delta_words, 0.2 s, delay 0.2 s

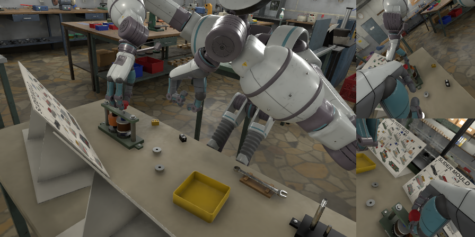R -172 363 782, 0 100 -1, -37 -1 -93, 23, tips 22 34 153, 30 80 154, 6 74 154. L 38 309 646, -1 100 0, 75 0 -67, 5, tips 24 -40 133, 26 -77 135, 8 -54 93. Base. Camera 514, 3 47 88, 100 -7 0

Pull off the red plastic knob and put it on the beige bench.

R right 10 up 22 away 54 tipaway 0 close 15t502521494i500485496m500493497 L right 0 close 1t500500500i500500500 B500500500
